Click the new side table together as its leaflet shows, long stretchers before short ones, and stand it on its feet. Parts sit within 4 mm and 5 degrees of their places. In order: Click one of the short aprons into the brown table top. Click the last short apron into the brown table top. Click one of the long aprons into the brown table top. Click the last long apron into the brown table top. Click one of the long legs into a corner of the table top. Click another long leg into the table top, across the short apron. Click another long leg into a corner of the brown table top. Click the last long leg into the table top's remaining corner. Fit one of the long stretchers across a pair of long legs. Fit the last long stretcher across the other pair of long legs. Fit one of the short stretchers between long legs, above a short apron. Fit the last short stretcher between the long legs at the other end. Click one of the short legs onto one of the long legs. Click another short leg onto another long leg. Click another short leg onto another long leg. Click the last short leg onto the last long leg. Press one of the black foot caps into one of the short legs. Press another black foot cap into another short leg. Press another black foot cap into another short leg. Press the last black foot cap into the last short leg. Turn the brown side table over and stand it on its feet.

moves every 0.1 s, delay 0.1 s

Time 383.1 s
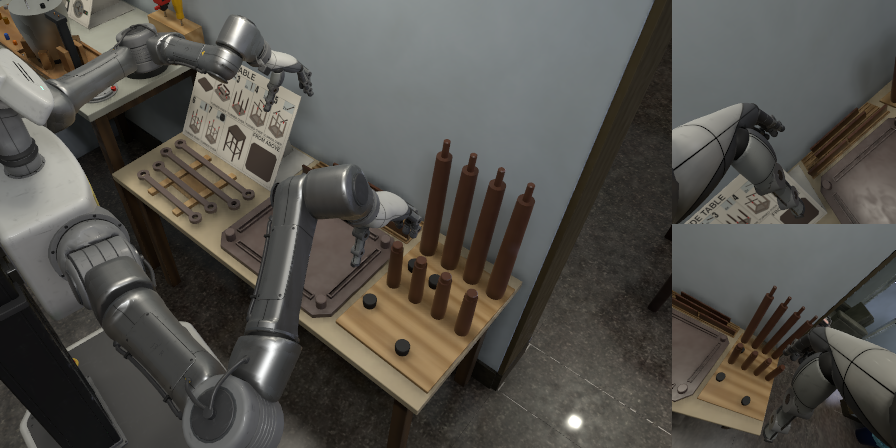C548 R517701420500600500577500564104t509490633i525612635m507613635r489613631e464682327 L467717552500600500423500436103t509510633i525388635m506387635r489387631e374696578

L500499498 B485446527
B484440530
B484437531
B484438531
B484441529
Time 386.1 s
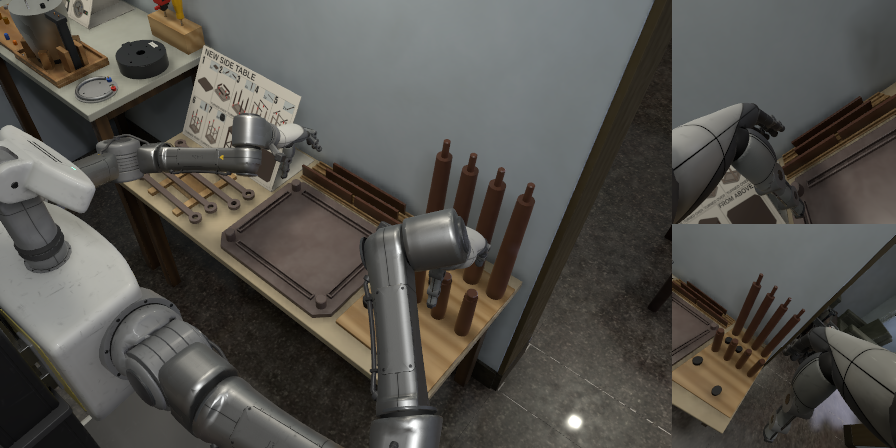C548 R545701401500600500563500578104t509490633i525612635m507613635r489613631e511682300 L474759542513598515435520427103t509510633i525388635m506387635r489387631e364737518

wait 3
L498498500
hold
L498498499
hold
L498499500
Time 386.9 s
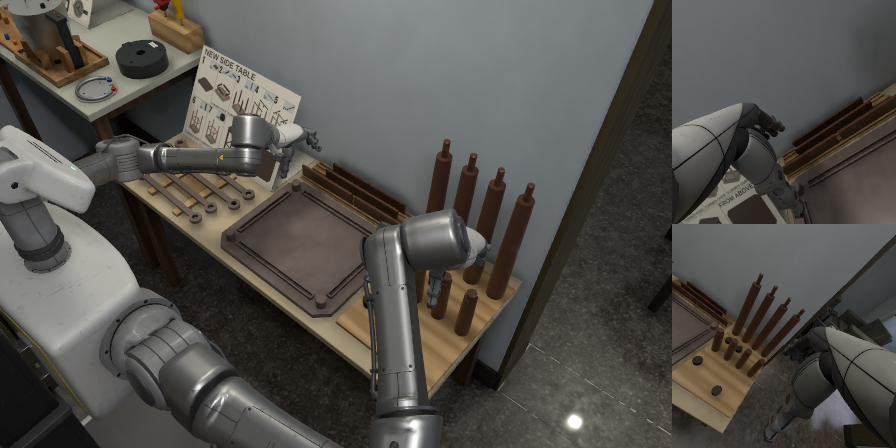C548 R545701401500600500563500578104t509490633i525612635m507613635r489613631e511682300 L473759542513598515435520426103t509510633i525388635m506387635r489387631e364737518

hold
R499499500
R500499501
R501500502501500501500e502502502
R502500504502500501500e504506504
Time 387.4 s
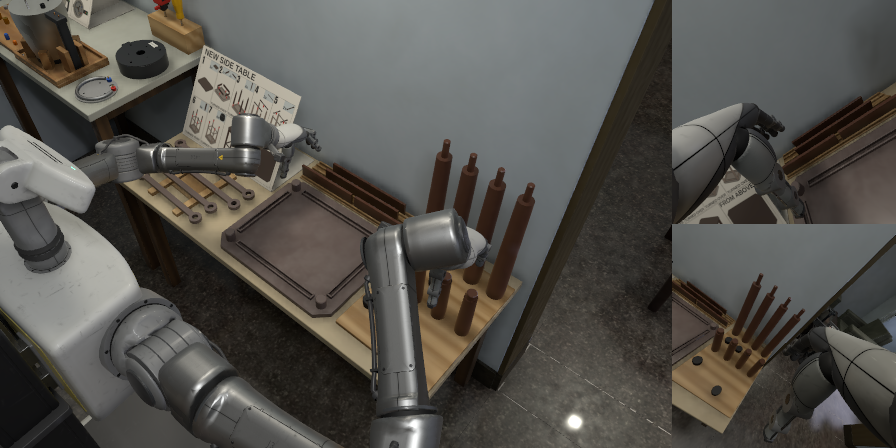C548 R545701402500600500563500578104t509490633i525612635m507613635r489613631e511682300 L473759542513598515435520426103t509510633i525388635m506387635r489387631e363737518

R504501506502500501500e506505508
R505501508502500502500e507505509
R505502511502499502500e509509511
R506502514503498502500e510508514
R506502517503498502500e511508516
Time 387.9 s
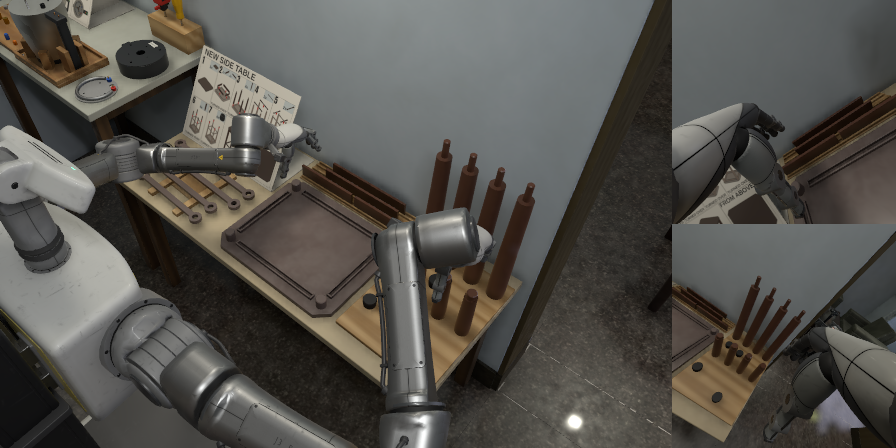C548 R548702406496600503563500578104t509490633i525612635m507613635r489613631e515686304 L473759542513598515435520426103t509510633i525388635m506387635r489387631e364737518

R505502520503498502500e512507519
R504501523502497502500e513507521
R503500526502497502500
R501499529502496501500
R499497532501496500500e514501529
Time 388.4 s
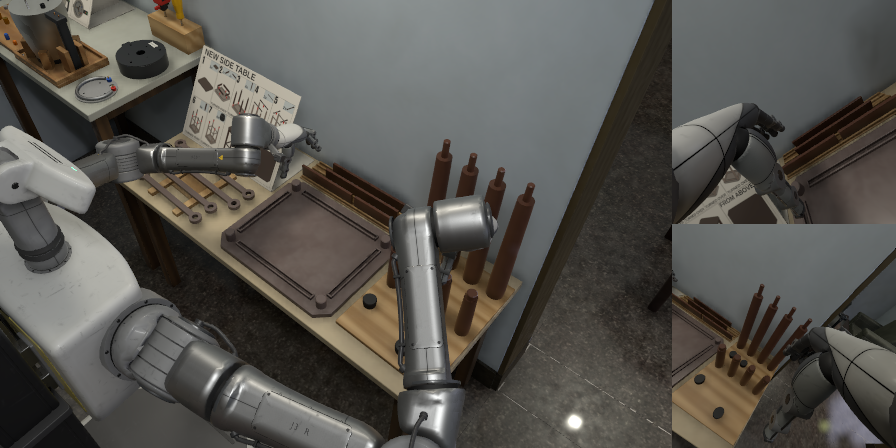C548 R551704417491599506559500581104t509490633i525612635m507613635r489613631e521689314 L473759542513598515435520426103t509510633i525388635m506387635r489387631e364737519

R498496533501496500500e513496531
R497494533501495499500e512494532
R496492533500495498500e511493532
R494490531499495498500e509489530
R493490529499496497500e507488528
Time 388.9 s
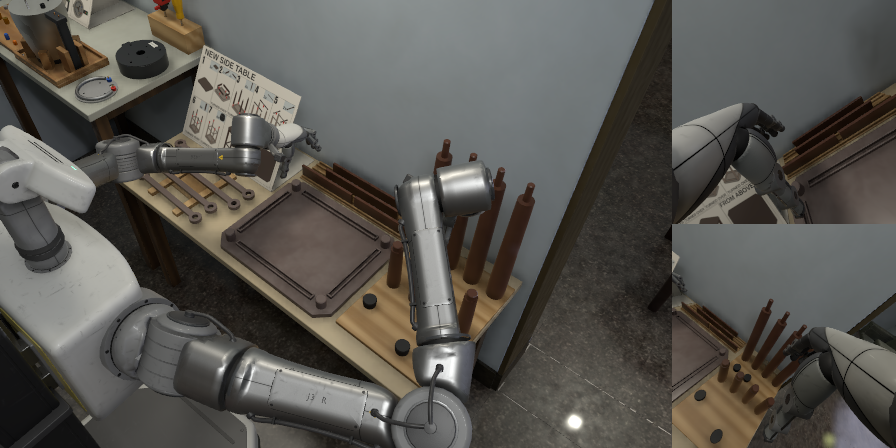C548 R551702435491599505552500586104t509490633i525612635m507613635r489613631e528687329 L473759542513598515435520426103t509510633i525388635m506387635r489387631e363737518

R494489527499496496500e505486525
R494488524499497496500e504486524
R494488520499497497500e503488522
R494490517499497497500e502490518
R496491513499498497500e501490515
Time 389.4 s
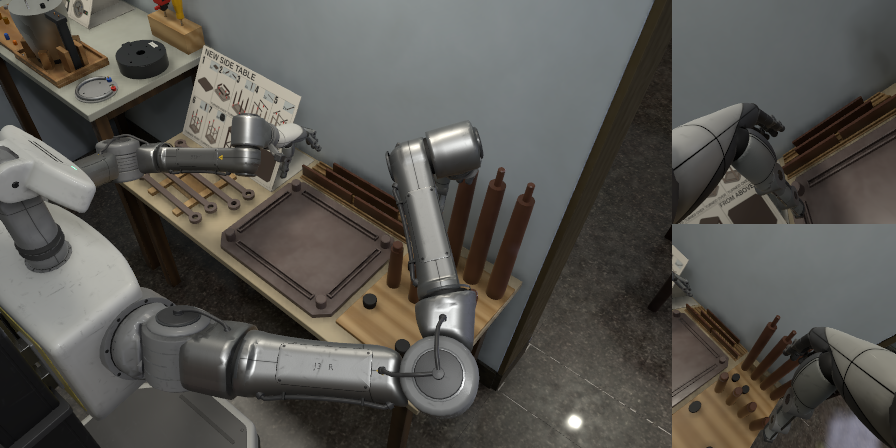C548 R549697448496600501546501589104t509490633i525612635m507613635r489613631e531679342 L473759542513598515435520426103t509510633i525388635m506387635r489387631e364737518

R497492509500499497500e500491510
R497494506e500494508
R497496503500500499500
hold
hold
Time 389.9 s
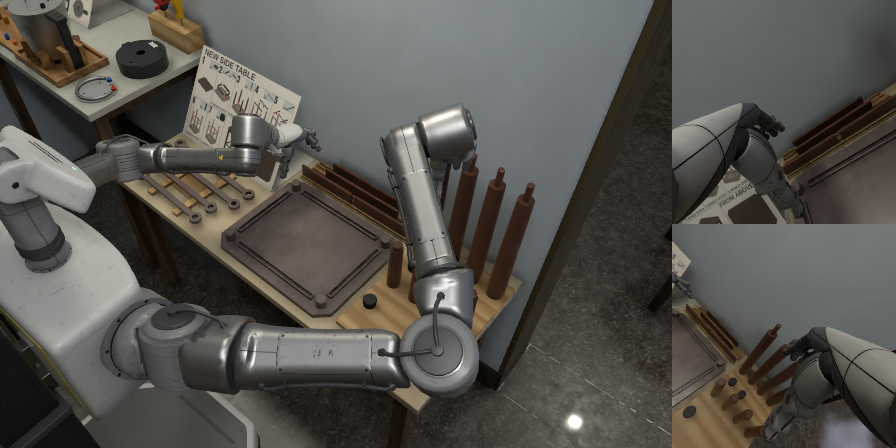C548 R548694453500600500544500590104t509490633i525612635m507613635r489613631e531675347 L473759542513598515435520426103t509510633i525388635m506387635r489387631e364737519

hold
hold
hold
R498498499
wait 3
R498499500 L501501501t500497501i500503501m500503500r500503500
L502503503t501494501i500506501m500506500r500506500
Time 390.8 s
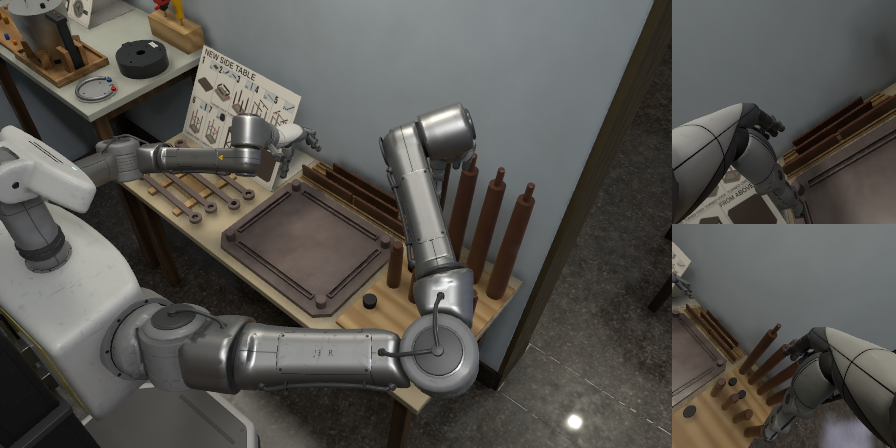C548 R548694453500600500544500590104t509490633i525612635m507613635r489613631e531675347 L473759542513598515435520426103t509510633i525388635m506387635r489387631e364737519

L503505505t501491500i500509500m500509500r500509500
L505507507t502490500i500509499m500510500r500510500
L507509509t502491499i500509499m500510500r500510500
L509511511t502491500i500509500m500511500r500510500
L510513513t502490500i500510500m500511500r500510500
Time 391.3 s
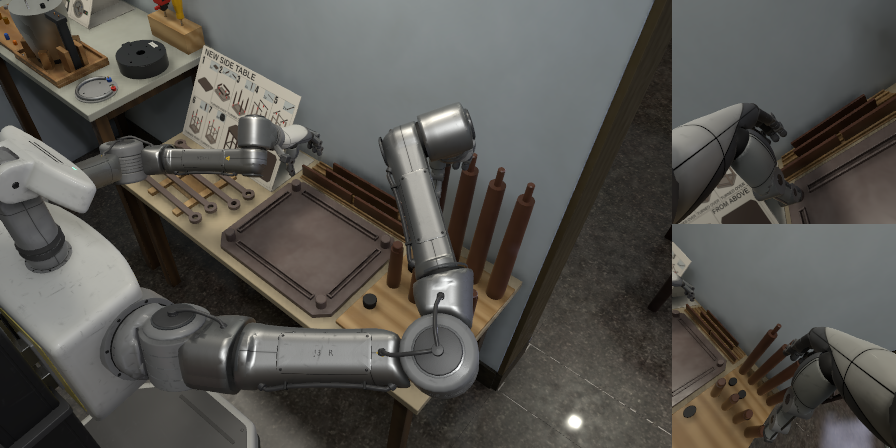C548 R548694453500600500544500590104t509490633i525612635m507613635r489613631e531675347 L477763545513598515435520426076t511495634i525403635m506402635r489402631e366738518

L511515515t502490500i500511500m500511500r500511500
L512516515t502489500i500511500m500510500r500511500
L513516516t502490500i500510500m500510500r500511500
L513516516t501491500i500510500m500510500r500510500
L512516515t501491500i500510500m500511500r500510500
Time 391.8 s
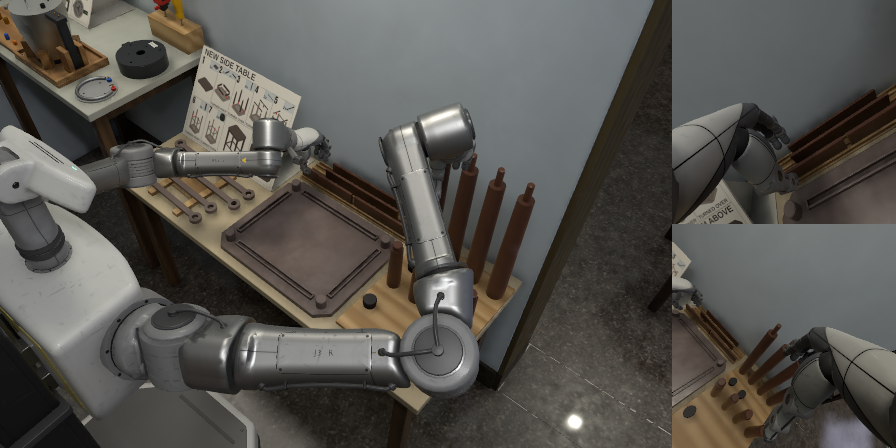C548 R548694453500600500544500590104t509490633i525612635m507613635r489613631e531675347 L484772554513598515435519426043t514479634i525420635m506420635r489420631e372739515

L511515514t501491500i500505500m500505500r500505500
L509515512t500498500i500505500m500504500r500504500
L507514509t500498500m500502500e512499495
L505513506t500499500i500502500r500502500
L502511504t501488498i499506499m500504499
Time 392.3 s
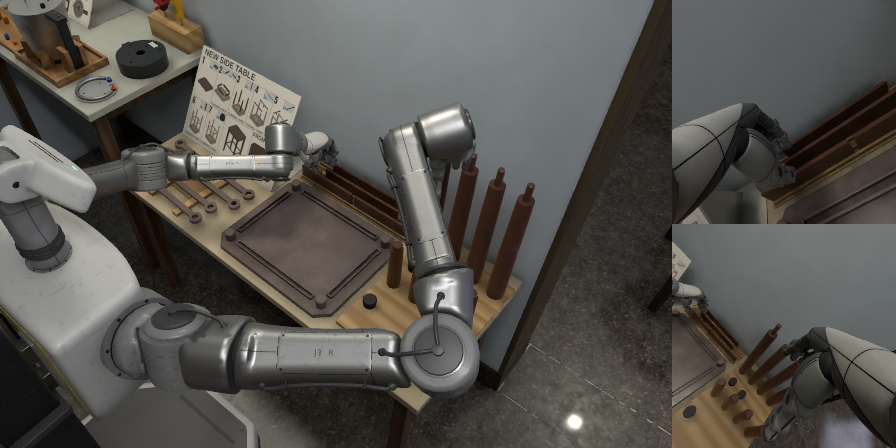C548 R548694453500600500544500590104t509490633i525612635m507613635r489613631e531674347 L489780560513598515435519426026t515472634i525429635m506429635r489428631e379739512

L501512502t500499500i501500500m500501500
L500510501t500497500i500502500m500501500
L499507500t499504501i500497500m500498500
L498505500i500498500
L499504500m500499500
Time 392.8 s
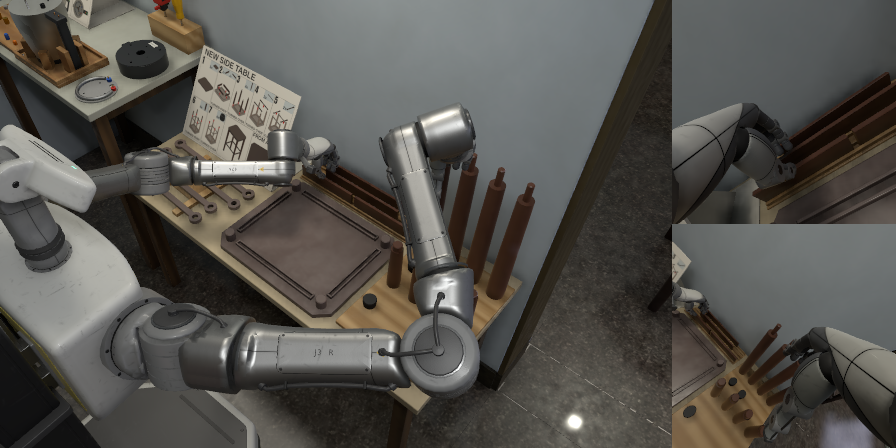C548 R548694453500600500544500590104t509490633i525612635m507613635r489613631e531674347 L490786561513598515435520426021t516468634i525431635m506430635r489429631e381741511

hold
hold
L499500500
hold
hold
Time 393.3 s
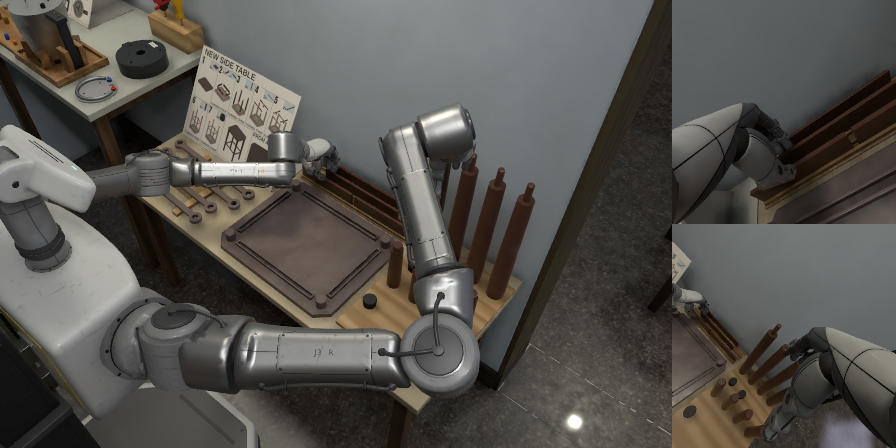C548 R548694453500600500544500590104t509490633i525612635m507613635r489613631e531674347 L490787561513598515435520426023t515469634i525429635m506429635r489429631e381742510

hold
L499506499t500497500i500502500m500503500r500503500
L499513499t501496500i500504500m500504500r500505500
L499516500t501496500i500504500m500505500r500505500
L499512500t501496500i500504500m500505500r500505500
L498508500i500504500m500505500r500505500
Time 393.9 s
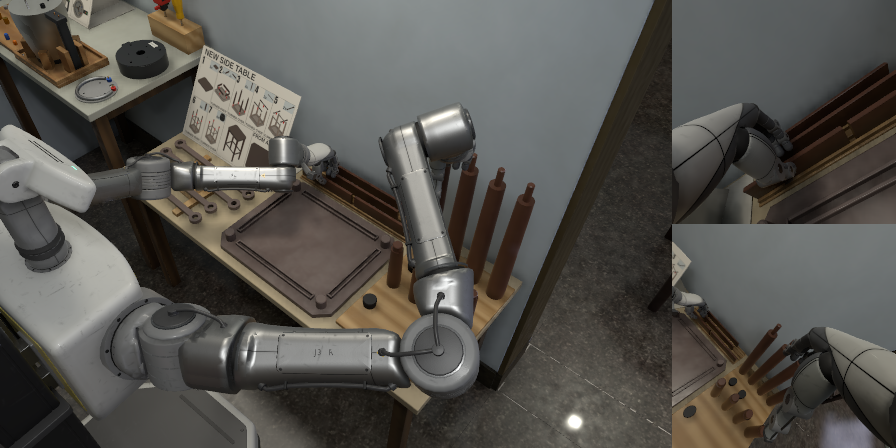C548 R548694453500600500544500590104t509490633i525612635m507613635r489613631e531674347 L491792561513598515435520426016t516465634i525433635m506433635r489433631e382743508

L499505499t501497500i500504500m500505500r500505500
L499502500t501497500i500504500m500505500r500505500
L499500500t501497500i500504500m500505500r500505500
Lt500501500i500505500m501500500r500501500
Li500505500m500499500r500499499
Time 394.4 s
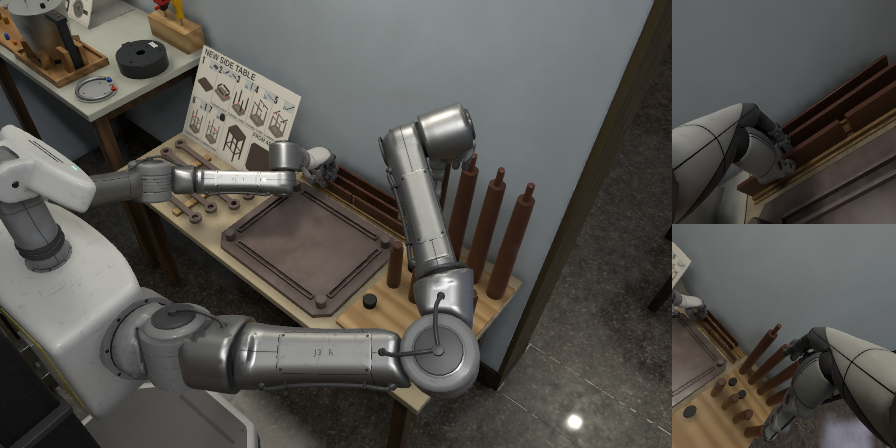C548 R548694453500600500544500590104t509490633i525612635m507613635r489613631e531674347 L490795561513598515435520427006t516462634i525439635m506440636r489440632e382745507

Li500505500
Lt501489497i499504498m499504499r500501499
L499498500t502479493i498508496m500507497
L499489499t503473489i497512493m500508496r500502499
L498478499500501500500t503475490i497513494r500502499
